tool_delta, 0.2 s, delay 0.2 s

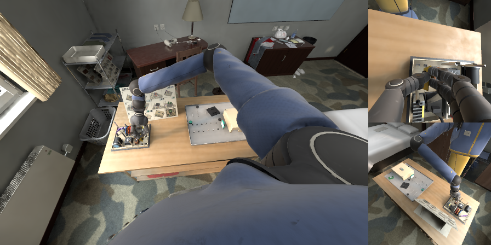R -318 760 456, -18 94 -30, -97 -22 -9, 0, tips 0 -10 175, 15 5 177, -15 7 177. Base. Head -26 53. Camera 1653, 0 80 60, 100 0 0

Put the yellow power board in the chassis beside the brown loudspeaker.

R499499499494509494500t500508496i500496498m500491496 B500500500
